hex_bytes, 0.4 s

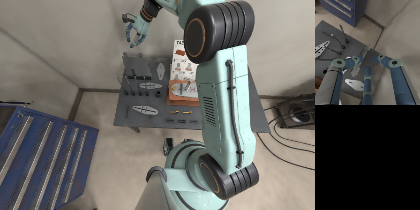R -140 416 536, -58 81 -4, 0 5 100, 25, tips 0 -20 147, 17 11 146, -18 10 147. Base. Camera 1500, 0 93 37, 100 0 0

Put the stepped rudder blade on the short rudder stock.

74B805912800800800D31800800800800800800800800800804804800
